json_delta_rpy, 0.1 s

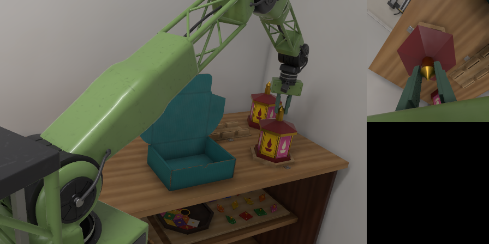R 1063 -148 195, 0 0 -100, -41 91 0, 26. Base. Camera -297 -432 681, 82 43 -39, 50 -86 9

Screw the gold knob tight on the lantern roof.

{"arm": {"grip": 0.42}}
